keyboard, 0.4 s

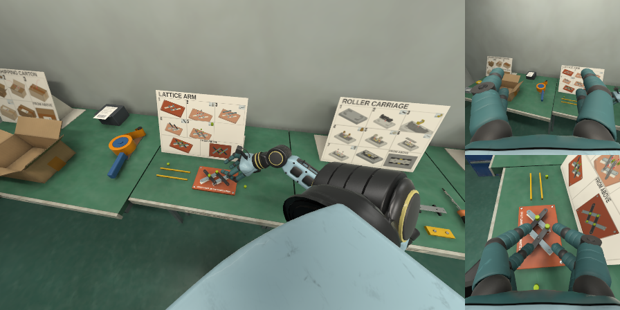R -17 530 353, -77 62 18, 23 0 97, 29, tips 19 -23 131, 19 23 131, -19 23 131, -19 -23 131. L -496 88 -54, -9 7 99, 100 1 9, 112, tips 19 66 131, 19 -66 131, -19 -66 131, -19 66 131. Base. Head -38 51. Camera 628, 0 78 63, 100 0 0

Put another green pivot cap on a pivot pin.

R> d48 f29 s21 q2 L> d1 s1
